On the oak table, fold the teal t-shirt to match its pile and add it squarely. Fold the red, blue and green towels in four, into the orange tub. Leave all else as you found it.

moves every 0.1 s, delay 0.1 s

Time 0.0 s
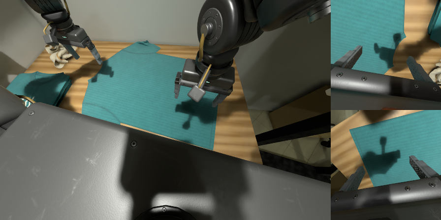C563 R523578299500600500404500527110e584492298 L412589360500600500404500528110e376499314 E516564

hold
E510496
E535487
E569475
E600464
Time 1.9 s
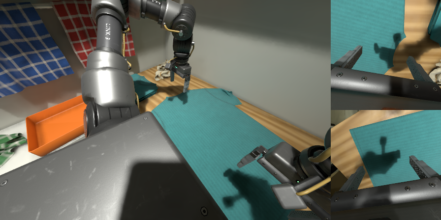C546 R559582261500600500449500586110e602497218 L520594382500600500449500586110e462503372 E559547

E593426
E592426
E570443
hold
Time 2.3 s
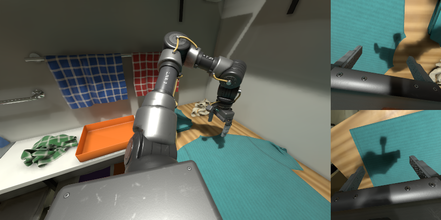C529 R565588235500600500484500599110e590502179 L573599361500600500484500599110e515508373 E580530

hold
hold
hold
hold
hold
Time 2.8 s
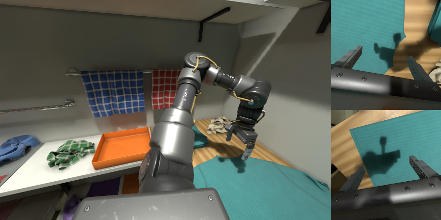C525 R565589228500600500493500600110e584504170 L585601353500600500493500600110e529510370 E586526

hold
E496501
E484501
E464502
E441503
E418504
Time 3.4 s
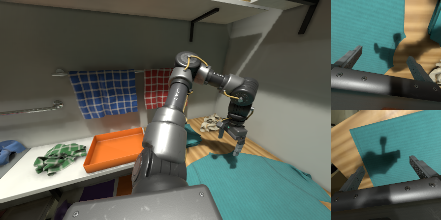C525 R565589234500600500484500599110e589503178 L573600360500600500484500599110e516510373 E581526

E396506
E376507
E359508
E343508
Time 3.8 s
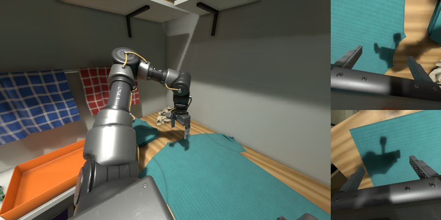C527 R556589263500600500442500581110e603503224 L507600380500600500442500581110e451509365 E554528

E332508
E323509
E319510
E318510
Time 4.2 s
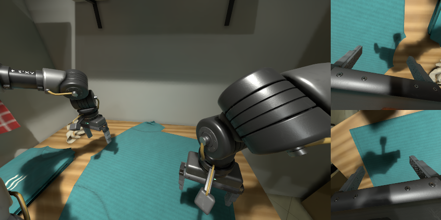C529 R519588294500600500402500521110e579502296 L404599347500600500402500521110e372509298 E512530

E321509
E328509
E338508
E351508
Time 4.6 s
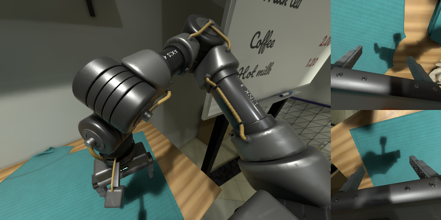C531 R468587290500600500416500446110e509501334 L349598247500600500416500446110e361508189 E467532

E368507
E386506
E408505
E431504
